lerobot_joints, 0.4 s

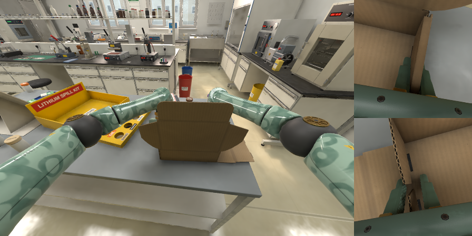R joints 95 10 -95 48 155 -132 -95, 540 -119 871, -49 -2 -87, -4 100 0, 25. L joints 87 15 -80 60 153 -141 -75, 510 108 876, -51 -3 -86, -4 100 -1, 10. Torso joints 259. Base. Head 6 39. Camera 185 9 1304, 77 8 -63, 11 -99 0
{"right_j1.pos": 94.6, "right_j2.pos": 10.0, "right_j3.pos": -95.3, "right_j4.pos": 47.6, "right_j5.pos": 155.1, "right_j6.pos": -132.2, "right_j7.pos": -94.8, "right_grip.pos": 23, "left_j1.pos": 87.1, "left_j2.pos": 15.0, "left_j3.pos": -79.6, "left_j4.pos": 60.2, "left_j5.pos": 153.4, "left_j6.pos": -140.9, "left_j7.pos": -75.0, "left_grip.pos": 9, "t1.pos": 258.7, "forward.pos": 0.0, "left.pos": 0.0, "turn_left.pos": 0.0, "pan.pos": 6.0, "tilt.pos": 39.0}

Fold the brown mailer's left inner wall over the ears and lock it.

{"right_j1.pos": 101.2, "right_j2.pos": 17.5, "right_j3.pos": -91.2, "right_j4.pos": 61.8, "right_j5.pos": 148.3, "right_j6.pos": -126.9, "right_j7.pos": -92.1, "right_grip.pos": 23, "left_j1.pos": 87.0, "left_j2.pos": 14.5, "left_j3.pos": -80.1, "left_j4.pos": 59.1, "left_j5.pos": 154.4, "left_j6.pos": -141.5, "left_j7.pos": -75.3, "left_grip.pos": 6, "t1.pos": 259.1, "forward.pos": -0.1, "left.pos": 0.0, "turn_left.pos": 0.0, "pan.pos": 5.9, "tilt.pos": 39.0}
